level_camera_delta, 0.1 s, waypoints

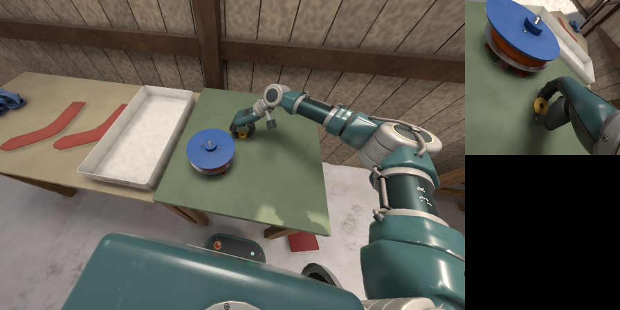R 41 526 423, 0 100 1, -100 0 8, 31, tips 15 23 124, 24 68 125, 6 69 125, -10 40 62, -21 39 56. Base. Camera 1382, 0 85 52, 100 0 0

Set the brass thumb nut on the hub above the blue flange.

R500485500500486501485t502523494i499488497m500488497r500500497l500500497
